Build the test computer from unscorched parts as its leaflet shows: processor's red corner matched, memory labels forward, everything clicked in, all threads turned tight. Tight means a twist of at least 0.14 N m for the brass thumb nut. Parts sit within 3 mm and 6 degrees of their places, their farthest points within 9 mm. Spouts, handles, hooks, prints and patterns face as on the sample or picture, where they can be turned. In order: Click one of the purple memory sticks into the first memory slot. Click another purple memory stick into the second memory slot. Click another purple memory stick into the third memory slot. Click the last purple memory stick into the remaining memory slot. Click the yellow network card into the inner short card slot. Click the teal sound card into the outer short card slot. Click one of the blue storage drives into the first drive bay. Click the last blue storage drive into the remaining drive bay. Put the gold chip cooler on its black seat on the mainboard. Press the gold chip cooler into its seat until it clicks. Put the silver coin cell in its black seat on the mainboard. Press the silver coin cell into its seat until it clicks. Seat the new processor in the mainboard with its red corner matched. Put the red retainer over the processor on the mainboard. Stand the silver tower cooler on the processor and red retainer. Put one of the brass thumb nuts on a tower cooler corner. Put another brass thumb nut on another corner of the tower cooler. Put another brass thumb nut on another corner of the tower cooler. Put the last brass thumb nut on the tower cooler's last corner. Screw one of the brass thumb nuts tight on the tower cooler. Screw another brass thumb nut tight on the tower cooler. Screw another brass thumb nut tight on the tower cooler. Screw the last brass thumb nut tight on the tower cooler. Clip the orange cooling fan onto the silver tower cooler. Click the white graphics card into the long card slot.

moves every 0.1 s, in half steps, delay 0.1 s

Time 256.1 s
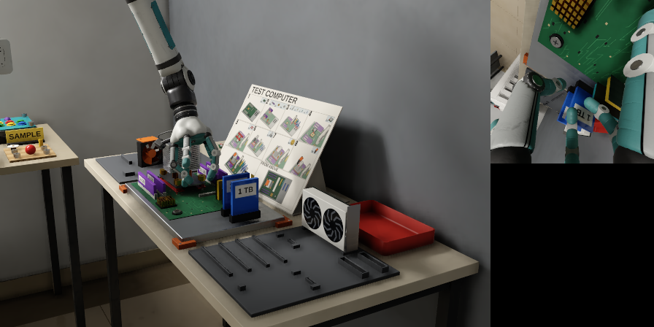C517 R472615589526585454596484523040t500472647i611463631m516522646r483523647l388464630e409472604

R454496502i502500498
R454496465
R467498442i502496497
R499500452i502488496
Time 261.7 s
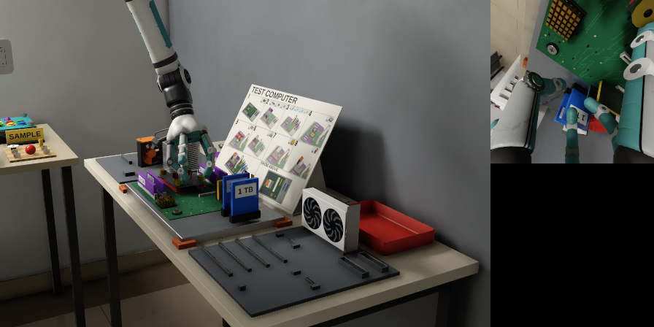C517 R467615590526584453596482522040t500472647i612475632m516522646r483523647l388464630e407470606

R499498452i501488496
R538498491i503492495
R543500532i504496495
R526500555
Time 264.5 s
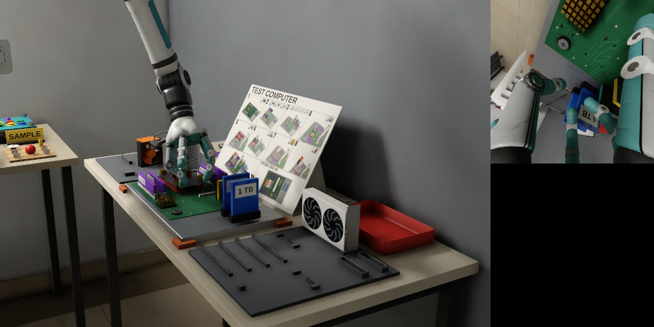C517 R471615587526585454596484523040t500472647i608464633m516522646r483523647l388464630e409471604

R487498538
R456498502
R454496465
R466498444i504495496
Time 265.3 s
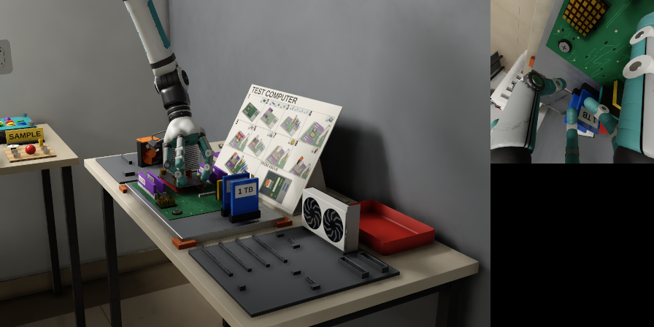C517 R469615586526585454596484523040t500472647i609465633m516522646r483523647l388464630e408470603

Ri502499498
hold
R501496503
R513498527i504499496
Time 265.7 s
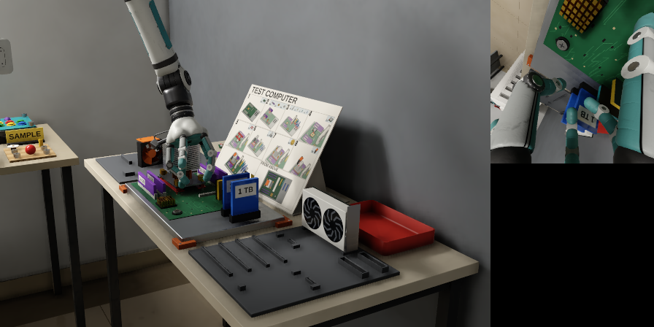C517 R469615586526585454596484524040t500472647i608465633m516522646r483523647l388464630e408470603

R520498547
R494498532500502500500
R459498501i502499498
R454498465
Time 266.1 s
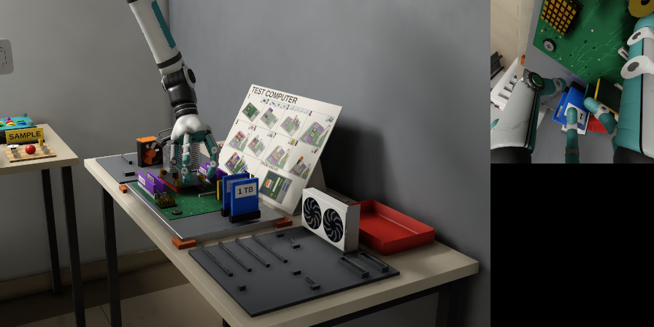C517 R469615592525585453596484523040t500472647i608465633m516522646r483523647l388464630e408472607

R467498442i502496498
R498500454i503489495
R540498492i503495496
R544500530i503498496
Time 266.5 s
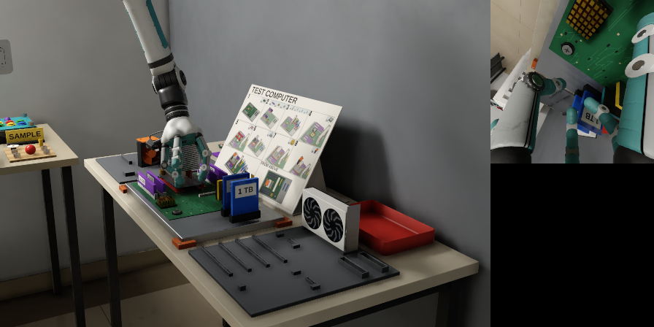C517 R469614585525585454596484522040t500472647i611464631m516522646r483523647l388464630e408470603

R526500553i502499498
R489498534
R457498500
R459496480
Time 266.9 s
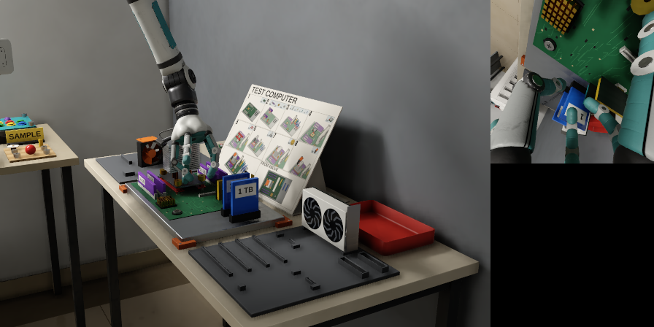C517 R468615592526585453596483522040t500472647i613467630m516522646r483523647l388464630e408471607

R470498471i500497499
R477500472
R480498475i496490501
R482498480i494488503
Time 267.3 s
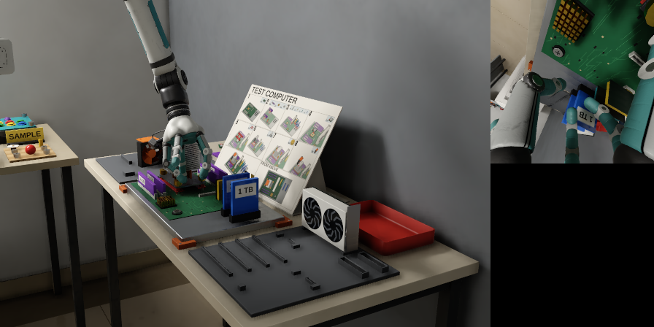C517 R466615589526584453596481518040t500472647i619475625m516522646r483523647l388464630e407469606

Ri493485503
Ri493484503
Ri491483504
R488498487i490482504
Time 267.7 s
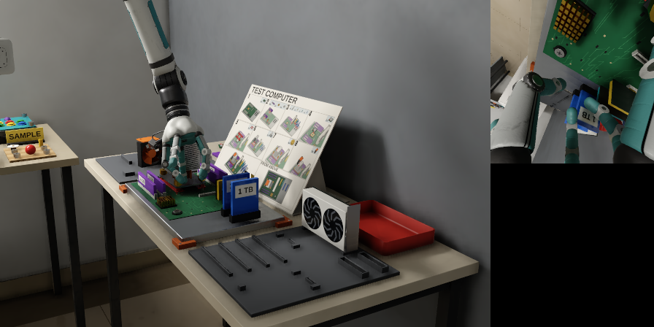C517 R466615588526584452597480516040t500472647i620473624m516522646r483523647l388464630e407469605

R499498480i489482505
R512498475i490482504
R524498483i488483505
R529498496i488485506
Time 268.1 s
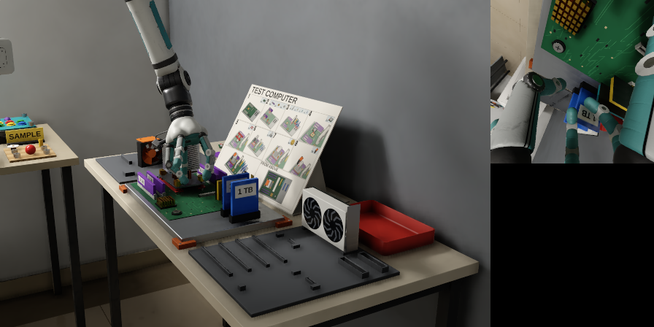C517 R469615586525584452597481517040t500472647i615460626m516522646r483523647l388464630e408470604

R527498508i498502503
R513498511i503507501
R503484508i504508500
R499468502i503506500
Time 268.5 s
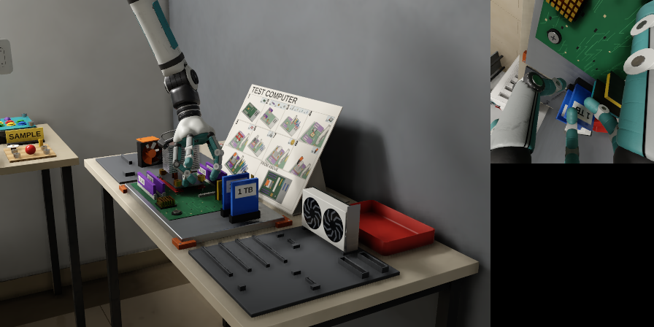C517 R473614587525585453596484522040t500472647i611458629m516522646r483523647l388464630e409472604

R504448501
R514434508
R527432519i502501499
R537444525i502500498
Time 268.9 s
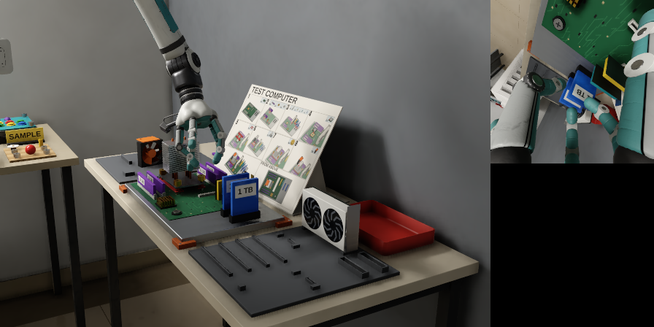C517 R477601590525585454596484523040t500472647i612463630m516522646r483523647l388464630e405463604

R540488524i501500499
R533534519
R519562512
R507570505
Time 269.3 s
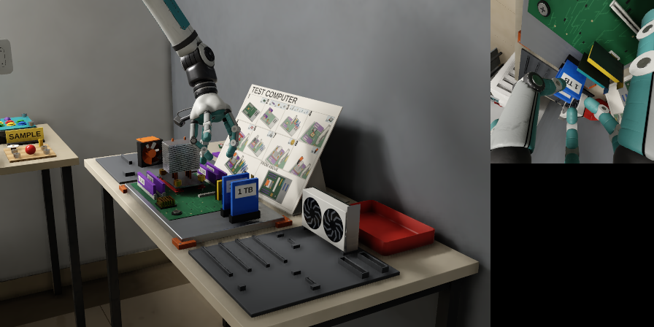C517 R484605594525585453596484523040t500472647i613463629m516522646r483523647l388464630e408471606

R500556500
R498536499
R498516499
hold
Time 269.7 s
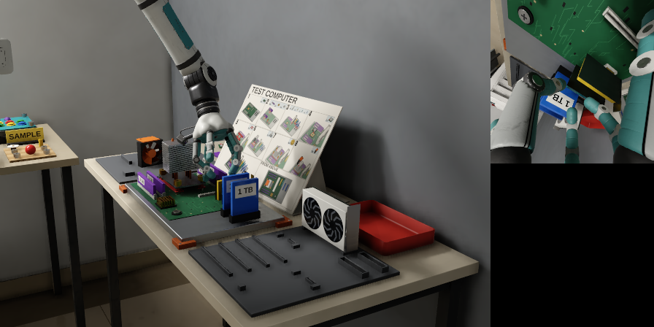C517 R484615594525585453596484523040t500472647i613463629m516522646r483523647l388464630e411479607

hold
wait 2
R515498523
R522498543
R492498531
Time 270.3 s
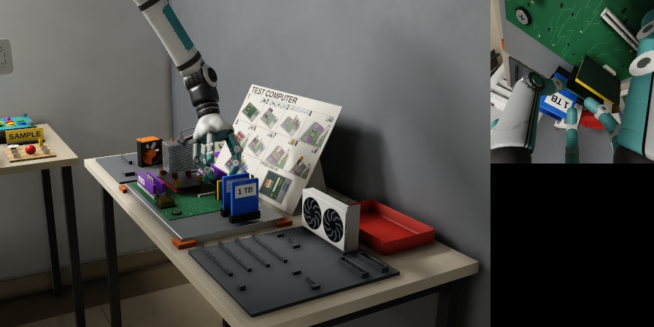C517 R486615598525585454596484523040t500472647i613463629m516522646r483523647l388464630e411481609

R457498500
R454496465501498498500
R467500442i501496498
R498502454i499488498
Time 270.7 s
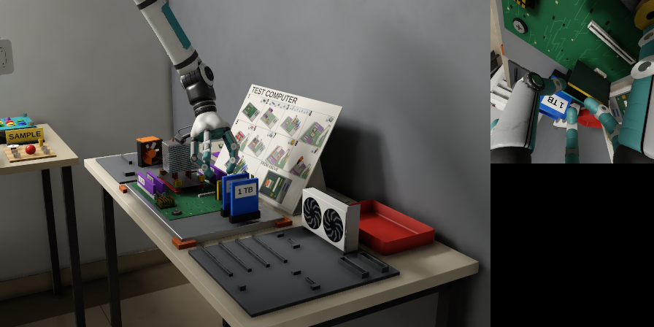C517 R482614598527585454596482521040t500472647i614474631m516522646r483523647l388464630e410477609

R534498490i501491497
R543498532i501498499
R524500554
R487498538
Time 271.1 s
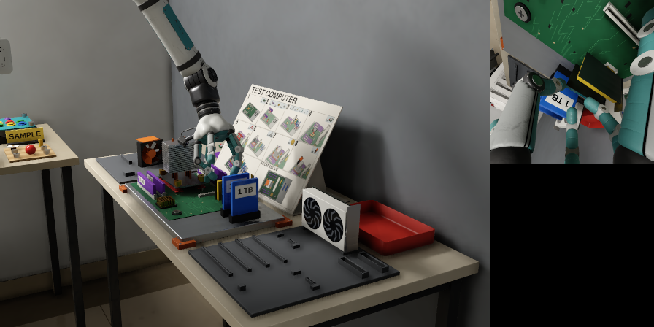C517 R486615595526585454596483523040t500472647i613462629m516522646r483523647l388464630e411480607

R456496502
R454496465
R465500441i499497500
R497502454i498491500
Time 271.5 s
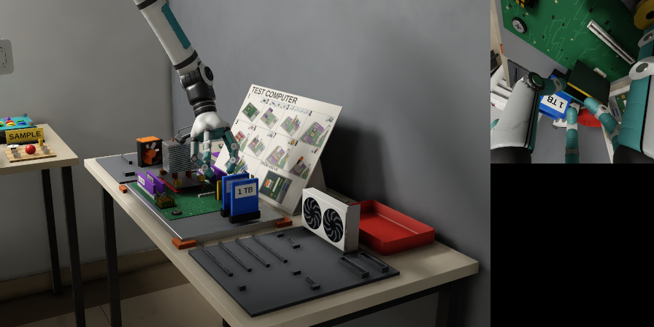C517 R482614597527584454596481521040t500472647i614476631m516522646r483523647l388464630e410476607

R533500487i500489497
R544498530i501496498
R524500554
R487498538i503500497
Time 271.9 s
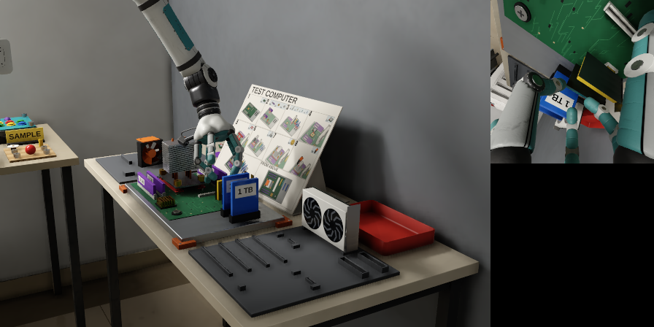C517 R487615597526585454596483523040t500472647i611463631m516522646r483523647l388464630e411481609

R456496502
R454496465
R467500442i501496498
R499500452i501488497
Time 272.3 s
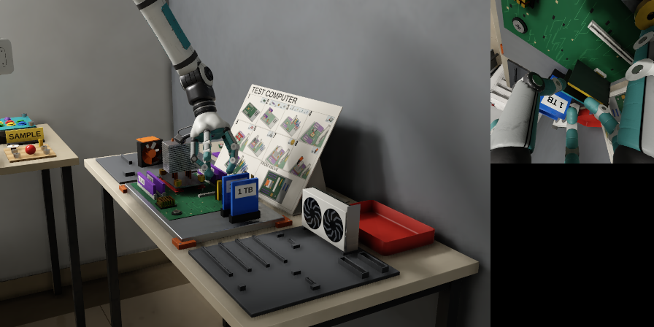C517 R481614596527584453596481521040t500472647i612475633m516522646r483523647l388464630e410476607

R536498490i501492497
R543498532i503497496
R524500554i503499496
R487498538
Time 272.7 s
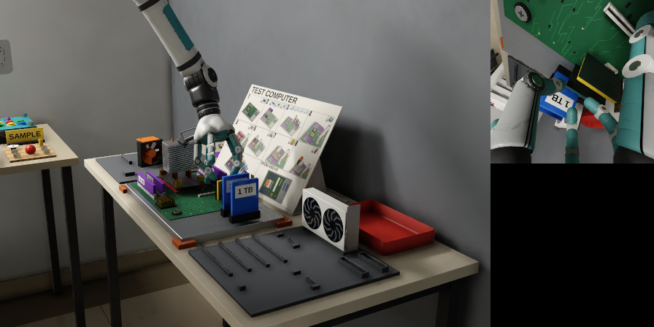C517 R486615595526585454596483523040t500472647i609464632m516522646r483523647l388464630e411480607

R454498502i504499496
R454496465
R469498443i503495496
R498500454i502491497
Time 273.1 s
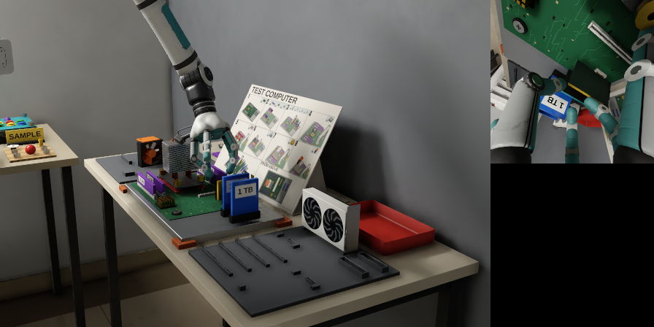C517 R482614598527584454596482522040t500472647i611475633m516522646r483523647l388464630e410477609

R538498491i503494496
R543500532i503497496
R526500555
R487498538
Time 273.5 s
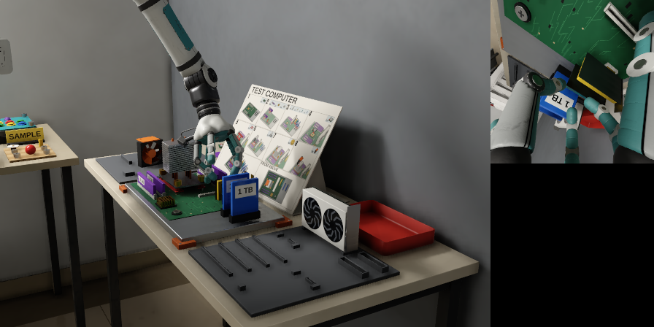C517 R487615597526585454596484523040t500472647i611464630m516522646r483523647l388464630e411481609

R454496502
R454496465
R467500442i499497500
R497500454i500489498
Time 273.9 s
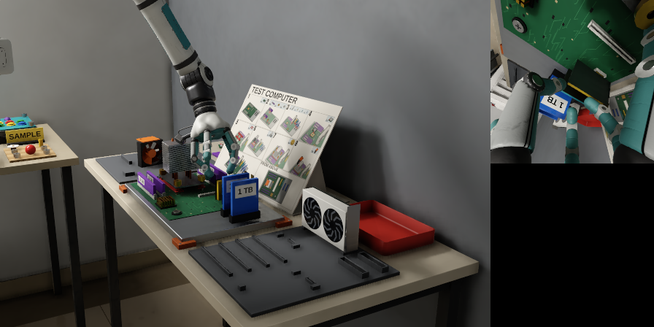C517 R482614596527584453596481521040t500472647i612475631m516522646r483523647l388464630e410476607

R534498490i500491498
R543498532i501497499
R524500554
R487498538
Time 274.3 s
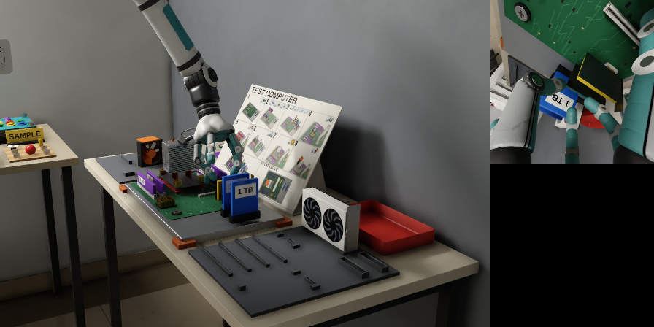C517 R487615597526585454596483523040t500472647i612463629m516522646r483523647l388464630e411481609

R456498502
R454496465
R464500443i501496498
R493500458i499488498
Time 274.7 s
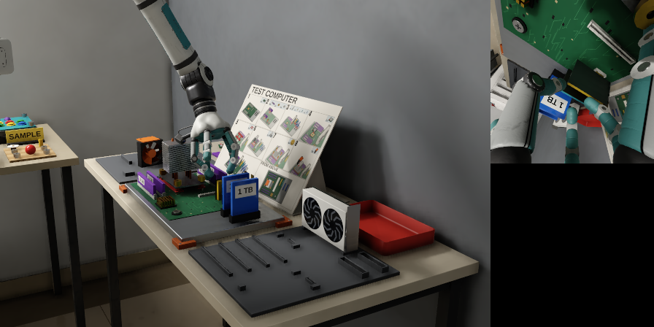C517 R482614597527584453596481521040t500472647i613475632m516522646r483523647l388464630e410476607

R521498489i501490496
R526498506i501498499
hold
hold
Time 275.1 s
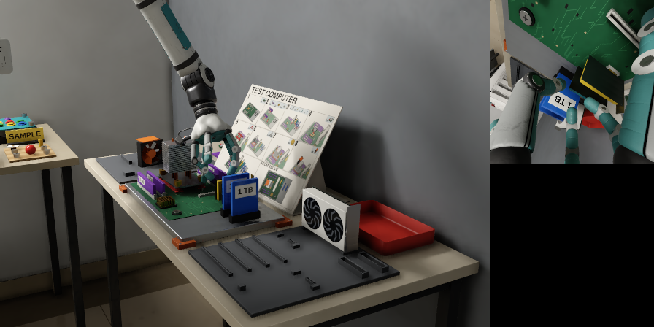C517 R484615593526585454596483523040t500472647i613462629m516522646r483523647l388464630e411478606

hold
hold
hold
R516498525
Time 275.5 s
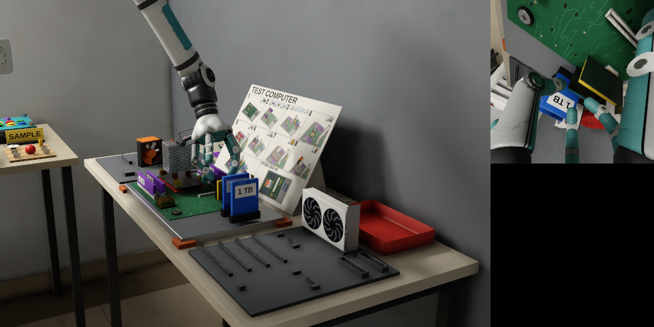C517 R484615594526585454596484524040t500472647i613463629m516522646r483523647l388464630e411478606

R524498548
R493498534
R457498500
R454496465
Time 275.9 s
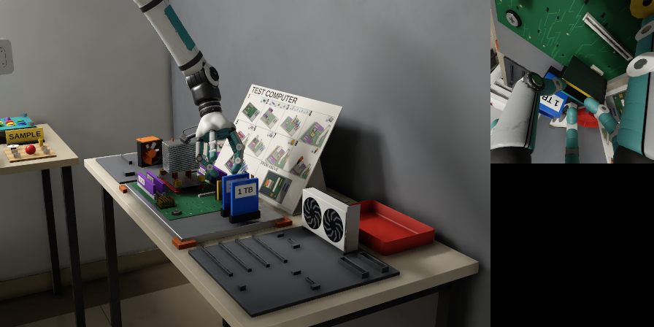C517 R485615600526585454596483523040t500472647i613466630m516522646r483523647l388464630e410480610

R465500441i499497500
R497502454i499490499
R534500490i501490497
R543498532i501496498
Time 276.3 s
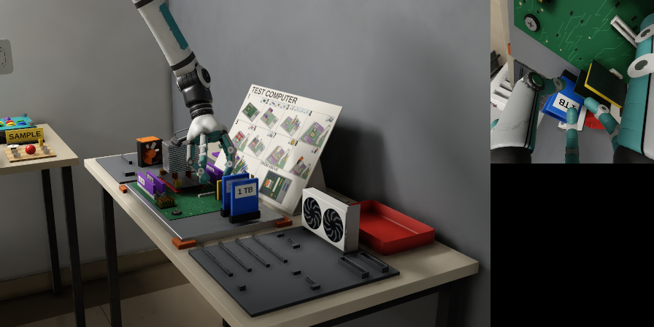C517 R482614592526585454596483522040t500472647i612465630m516522646r483523647l388464630e410476606

R524500554i500499499
R487498538
R456496502i503500498
R454496465
